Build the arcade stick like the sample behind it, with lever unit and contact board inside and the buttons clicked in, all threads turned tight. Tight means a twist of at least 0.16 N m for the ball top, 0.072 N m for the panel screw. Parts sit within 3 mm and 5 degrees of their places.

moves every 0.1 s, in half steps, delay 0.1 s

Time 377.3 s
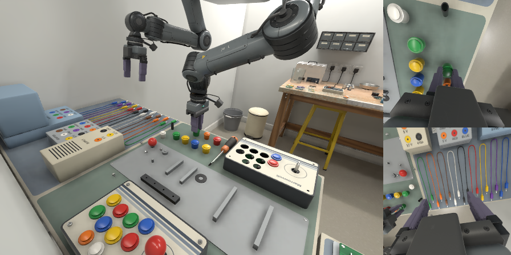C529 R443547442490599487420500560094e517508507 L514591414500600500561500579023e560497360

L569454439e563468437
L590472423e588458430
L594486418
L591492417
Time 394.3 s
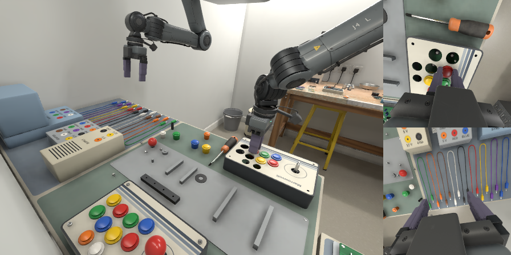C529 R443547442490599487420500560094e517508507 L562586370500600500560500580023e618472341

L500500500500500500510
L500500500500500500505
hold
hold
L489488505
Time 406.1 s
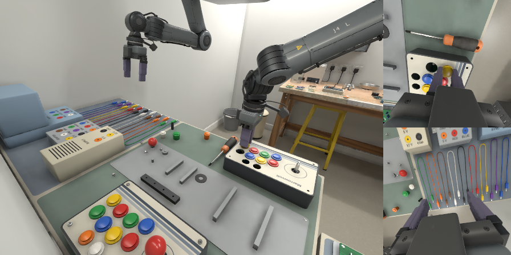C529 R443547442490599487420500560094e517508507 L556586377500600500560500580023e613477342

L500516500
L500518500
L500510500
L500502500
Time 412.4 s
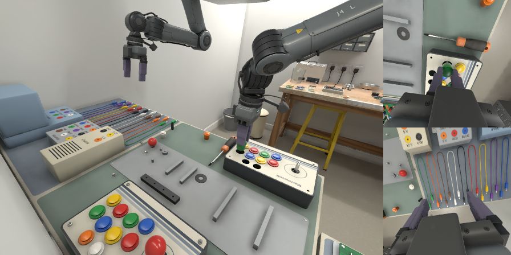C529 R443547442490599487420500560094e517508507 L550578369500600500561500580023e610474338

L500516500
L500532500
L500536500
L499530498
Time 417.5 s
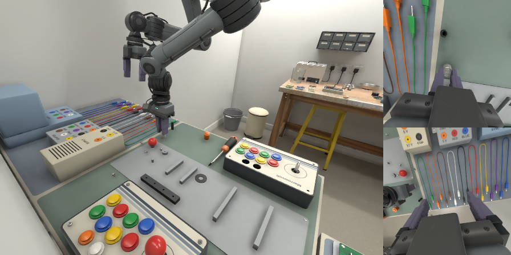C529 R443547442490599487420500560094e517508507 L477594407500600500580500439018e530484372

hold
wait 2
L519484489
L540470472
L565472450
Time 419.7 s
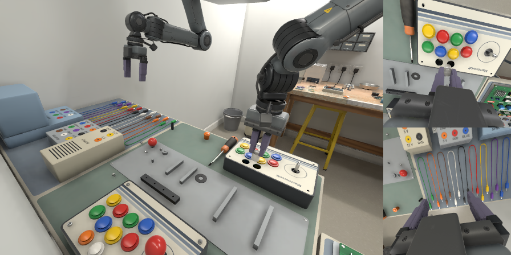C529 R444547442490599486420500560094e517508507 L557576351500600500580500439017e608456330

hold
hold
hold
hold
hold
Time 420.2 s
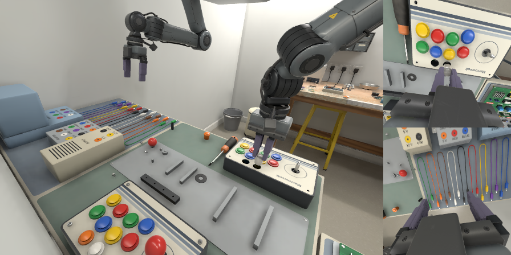C529 R443547442490599487420500560094e517508507 L558578350500600500580500439017e609456330

L498518501
L499534503
L500536504
L500530500
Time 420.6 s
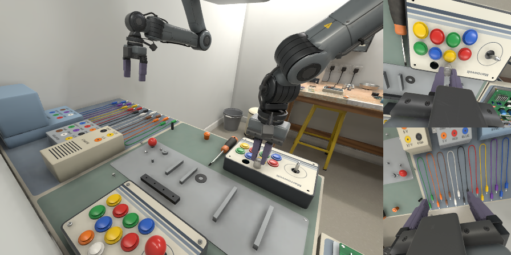C529 R443547442490599487420500560094e517508507 L558583350500600500580500439017e608458330

L500526500
L500520500
L500518500
L501520502
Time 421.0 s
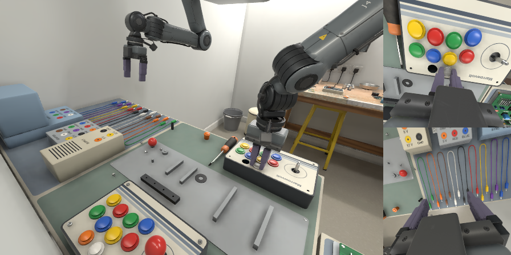C529 R443547442490599486420500560094e517508507 L558586350500600500579500439017e606461331

L501512502
L501502502
L501500502
hold
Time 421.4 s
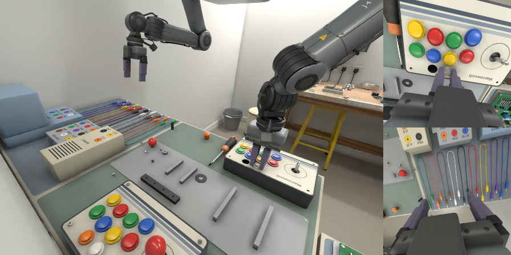C529 R443547442490599487420500560094e517508507 L558586350500600500579500439017e606461331

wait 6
L499500503500500500510
L499500503500500500505
hold
hold
hold
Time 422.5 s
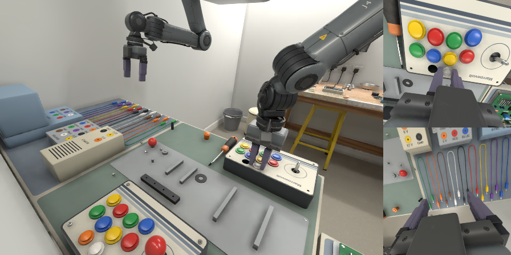C529 R443547442490599487420500560094e517508507 L558586350500600500579500439027e606461331

hold
L496486506500500500505
L490462520
L473460546e481490491
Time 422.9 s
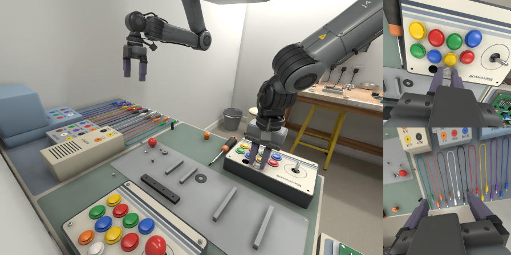C529 R443547442490599487420500560094e517508507 L558585351500600500579500439023e606461331

L453482579
L439502606
L437512616
L437514611
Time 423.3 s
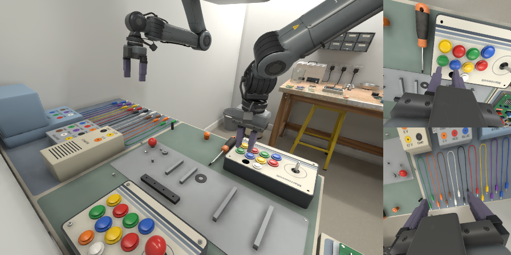C529 R443547442490599487420500560094e517508507 L548580367500600500579500439027e597464330

L438514609
L439512610e398560546
L440512612e397558557
L444514597e415550558
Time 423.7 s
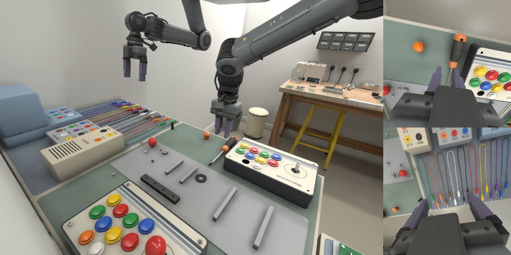C529 R443547442490599487420500560094e517508508 L535583391500600500579500439027e575478338

L459518572
L477514544
L491506518
hold
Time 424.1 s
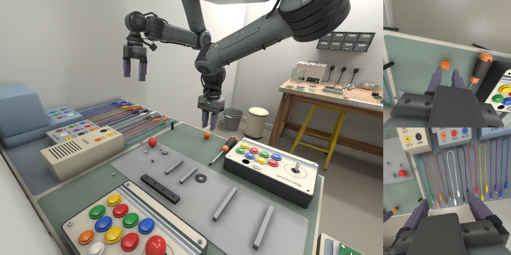C529 R443547442490599487420500560094e517508507 L525587408500600500580500439027e561487349

hold
hold
hold
hold
L501500497
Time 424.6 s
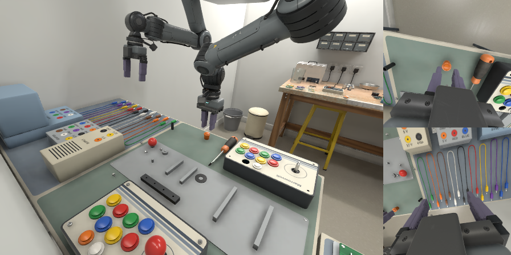C529 R443547442490599487420500560094e517508507 L525587409500600500580500439027e561487349

hold
hold
hold
L498516501
L496532502
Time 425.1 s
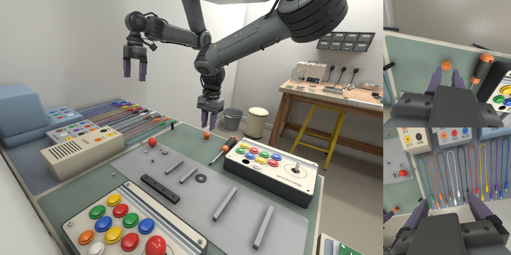C529 R443547442490599487420500560094e517508507 L525587408500600500579500439027e561487349

L499534503
L500526500
L500514500
hold
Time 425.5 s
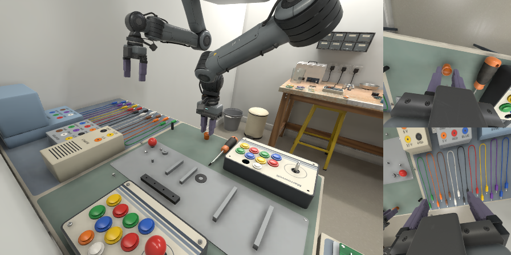C529 R443547442490599487420500560094e517508507 L525593408500600500580500439027e561489351

hold
L500500500500500500473
hold
hold
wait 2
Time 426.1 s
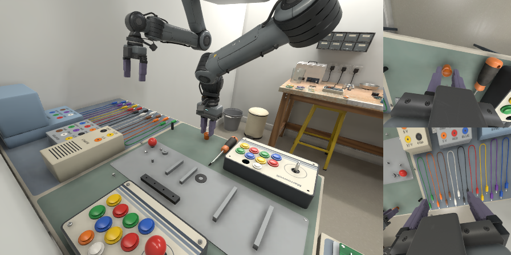C529 R443547442490599487420500560094e517508507 L525594409500600500579500439021e561490351

hold
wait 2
L508478483
L518458463
L533454429
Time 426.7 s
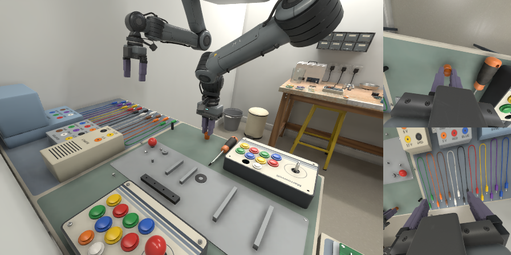C529 R443547443490599487420500560094e517508507 L525592408500600500579500439017e562488349

L545458408
L551460397
L551462397e581430446
L551464397
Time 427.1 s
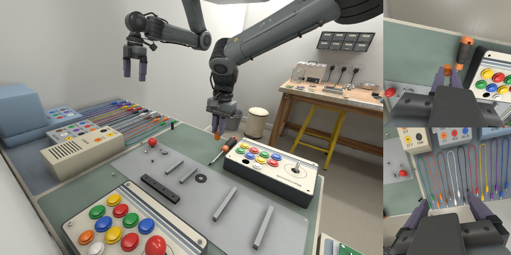C529 R443547442490599486420500560094e517508507 L534582389500600500580500439017e576477337

L549464397
L551468397
L549478402
L535506428
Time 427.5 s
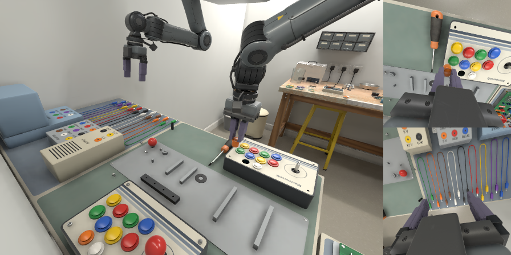C529 R443547442490599486420500560094e517508507 L545574366500600500579500439017e596462329

L518532463
L506528489
hold
L499500498
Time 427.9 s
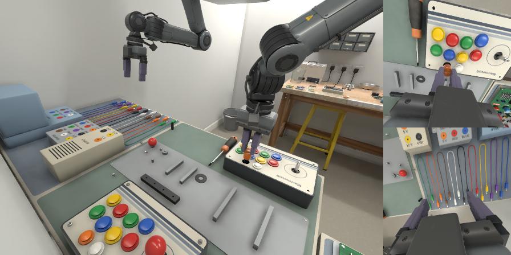C529 R443547442490599487420500560094e517508507 L551578356500600500579500439017e603460330

hold
hold
hold
L500516500
L500532500
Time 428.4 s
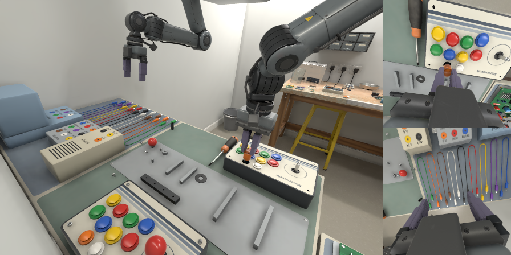C529 R443547442490599487420500560094e517508507 L551578356500600500579500439017e603460330

L501536502e484516503
L500530500
L500524500
L501522502
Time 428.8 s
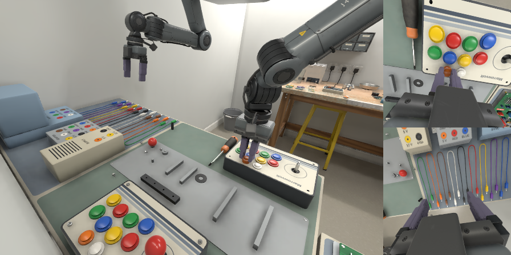C529 R443547442490599487420500560094e517508507 L551585356500600500579500439017e600463331

L500518500
L500520500
L500512500
L501502502
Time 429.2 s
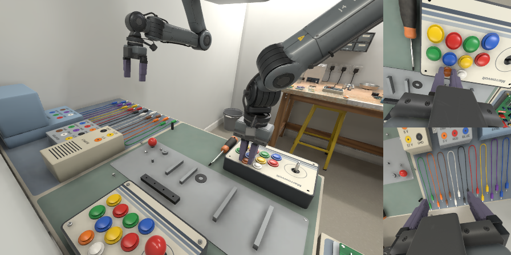C529 R444547442490599486420500560094e517508507 L551586356500600500579500439017e599464331

L501500502
hold
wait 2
L500500500500500500510
L500500500500500500505
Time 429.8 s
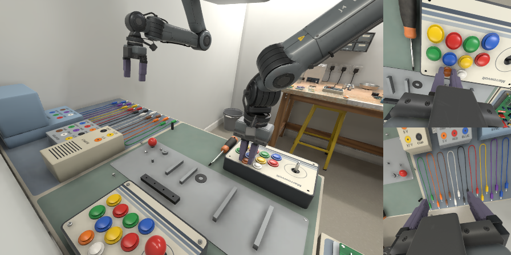C529 R443547442490599487420500560094e517508507 L551586356500600500579500439017e600464331

hold
hold
L495486504500494500500
L486460513500482500506
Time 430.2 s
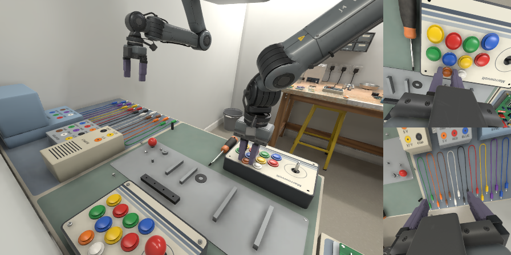C529 R443547442490599487420500560094e517508507 L551586356500600500579500439022e600464331

L472458531500460500500
L452480553500432500500
L437500572502412499500e438548514
L430506577500406500500
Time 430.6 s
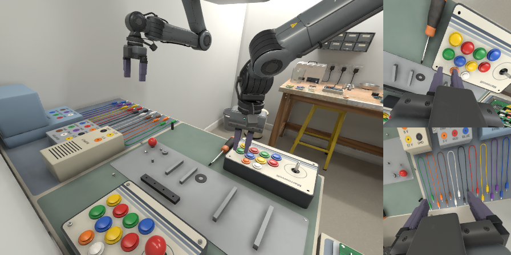C529 R444547442490599486420500560094e517508507 L545580362499600500594500466022e597466331

L433508574499406498500
L434510575500404500500
L433510574500404500500
L435508573500406500500e437556549
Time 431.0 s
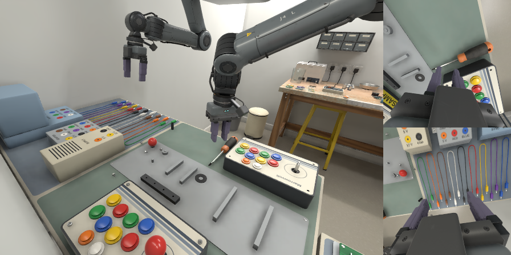C529 R443547442490599487420500560094e517508508 L529581379500600500593500536028e583479338

L433508574500406500500
L433510574500406500500
L434510575500406500500
L434508575500404500500
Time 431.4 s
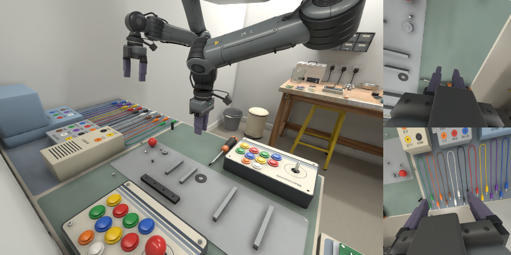C529 R443547442490599487420500560094e517508508 L515583395500600500547500589028e570492350

L433508574500404500500
L435510573500406500500
L435510573498408501500e452528582
L435508573498406501500
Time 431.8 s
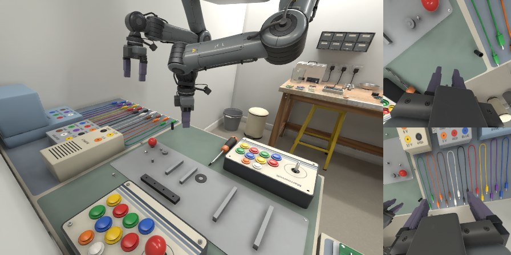C529 R443547442490599487420500560094e517508508 L500585412500600500476500597028e558502368

L441510563501416502500
L457514549501438502500
L475512527500462500500
L490506511500484500500
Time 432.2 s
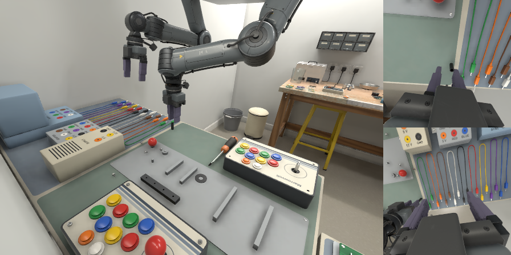C529 R443547442490599487420500560094e517508507 L487588425500600500425500566028e551506385

hold
hold
hold
hold
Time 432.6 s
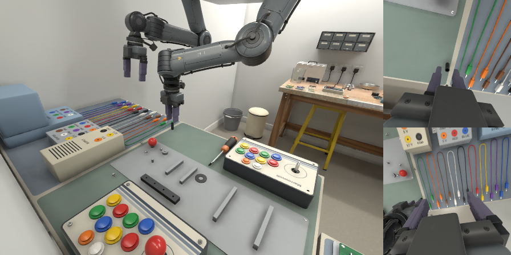C529 R443547442490599487420500560094e517508507 L486589427500600500420500560028e550506387

L498514501
L498528501
L498530501
L500524500
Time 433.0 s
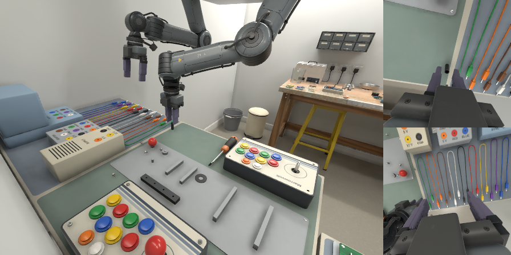C529 R443547442490599487420500560094e517508507 L486592427500600500420500560028e550506387

L502514499
hold
hold
L498500501500500500494
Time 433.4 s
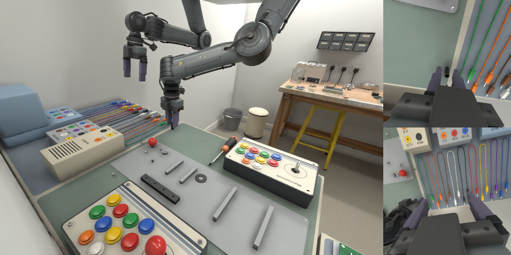C529 R443547442490599487420500560094e517508507 L486595427500600500420500561028e549506387

hold
hold
hold
L502500499500500500494
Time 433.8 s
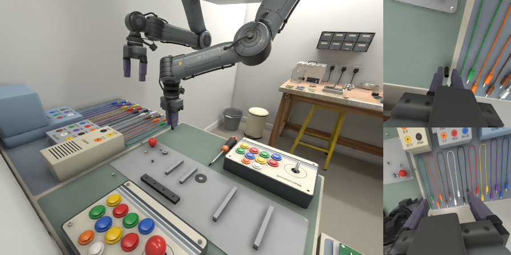C529 R443547442490599487420500560094e517508507 L486595427500600500420500561022e549506387

hold
L500500500500500500494
hold
L500500500500500500496
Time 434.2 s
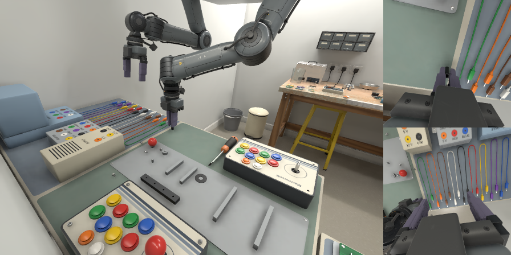C529 R443547442490599487420500560094e517508507 L486595427500600500421500561012e549506387

hold
hold
hold
L523484483e520502477
L548470462e548508457
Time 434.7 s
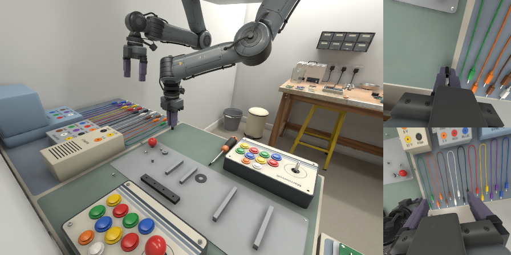C529 R443547442490599487420500560094e517508507 L486595427500600500420500561012e549506387

L575472438e575510443
L593476425e593506434
L600476417e603498432
L602476417e604488434
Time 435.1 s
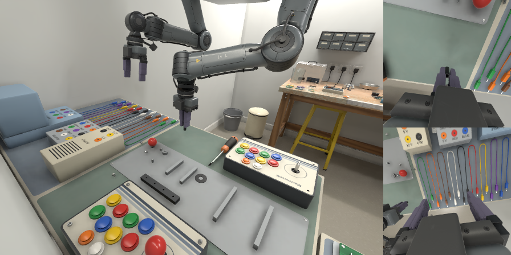C529 R443547442490599487420500560094e517508507 L504588413500600500421500561012e564507376

L602478417e604478435
L600478417e608468438
L601476419e610458444
L601476419e611450450
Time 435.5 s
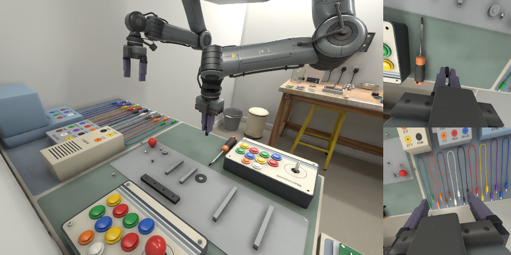C529 R443547442490599486420500560094e517508507 L526583395500600500421500561012e588503361

L600478417e612440456
L599478418e613430462
L599476418e607418469
L599476420e603412478
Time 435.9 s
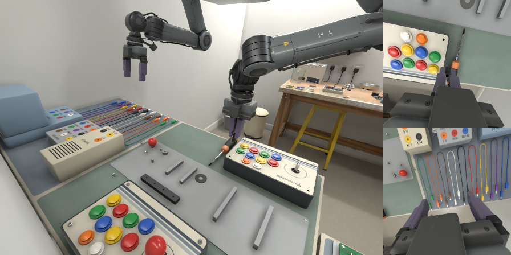C529 R443547442490599486420500560094e517508507 L548578377500600500420500561012e613489352

L601476419e596408488
L599478420e588404494
L599478418
L595478420
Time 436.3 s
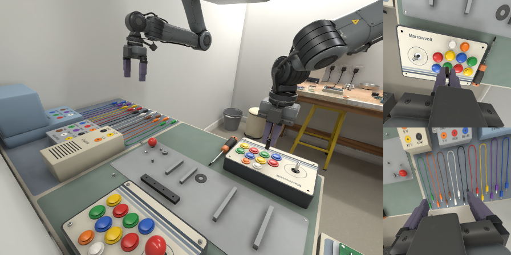C529 R443547442490599486420500560094e517508507 L570572359500600500421500561012e634469349

L577492437
L553508457
L526510479
hold
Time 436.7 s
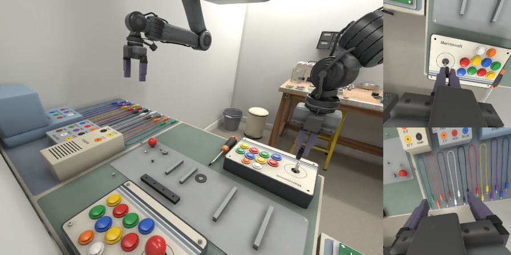C529 R443547442490599487420500560094e517508507 L585572347500600500421500561012e643455350

hold
hold
hold
L501512497
L501524497
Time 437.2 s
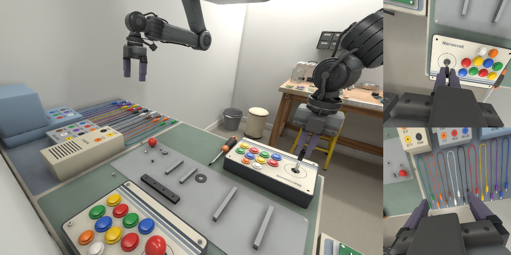C529 R443547442490599487420500560094e517508507 L585572347500600500421500561012e644454350

L500524500
L500518500
hold
L500502500
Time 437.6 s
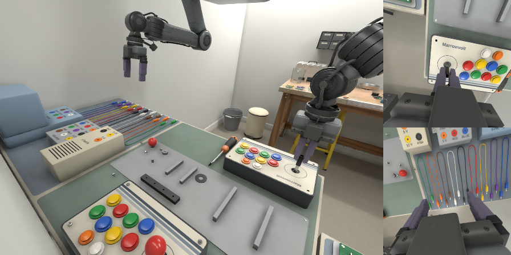C529 R443547442490599487420500560094e517508507 L586577346500600500420500561012e643457350

hold
hold
L500516500
L500530500
L500536500
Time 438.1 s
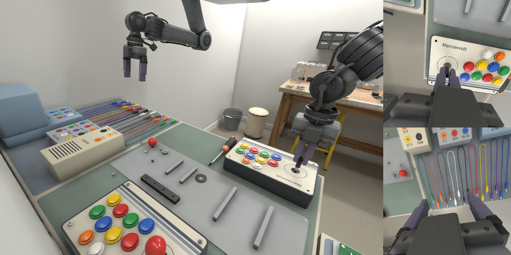C529 R443547442490599487420500560094e517508507 L586579346500600500421500561012e642458350

L500532500
L500518500
hold
hold
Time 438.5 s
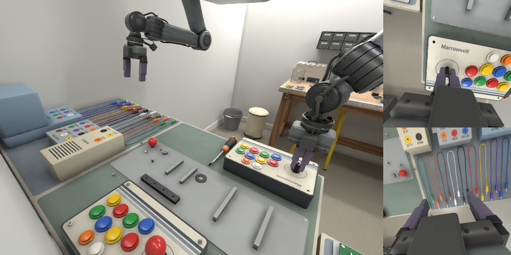C529 R443547442490599487420500560094e517508507 L586584346500600500421500561012e641462351

L500502500500500500510
hold
hold
hold
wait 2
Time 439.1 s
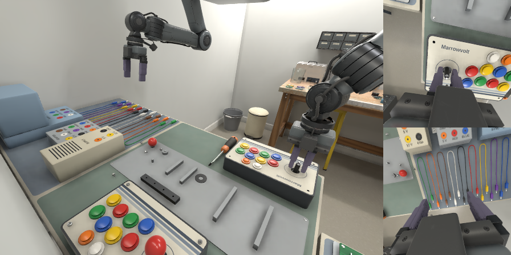C529 R443547442490599487420500560094e517508507 L586584346500600500421500561022e640463351

L500482500
L497450499
L473442499500514500523
L432458501500536500500
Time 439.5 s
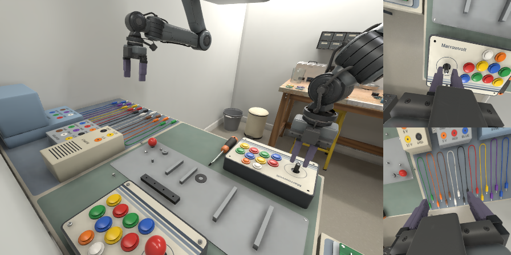C529 R443547442490599487420500560094e517508507 L585578346500600500421500562022e642460351

L393488504500550500500
L378514504500558500500e417574475
L376528505500560500500e400574474
L378532504500562500500
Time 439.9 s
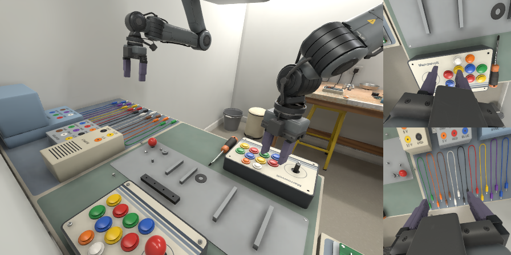C529 R443547442490599487420500560094e517508507 L562577347500600500451500587045e631469346

L378532504500562500500
L378532504500560500500
L378532504500560500500
L379534506500560500500
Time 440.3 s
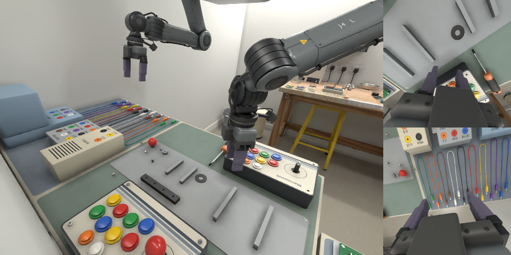C529 R443547442490599487420500560094e517508508 L535584348500600500496500600045e606482343

L399536506498550501500
L433542503498534501500
L467536500500518500500
hold
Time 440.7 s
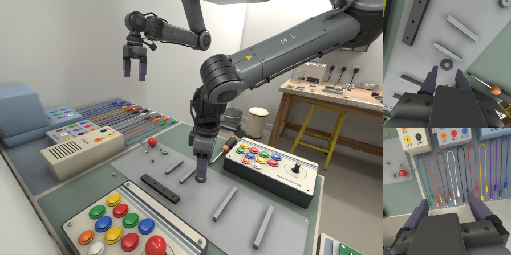C529 R443547442490599487420500560094e517508508 L516592349500600500528500596045e584488345

L499502498
hold
hold
hold
hold
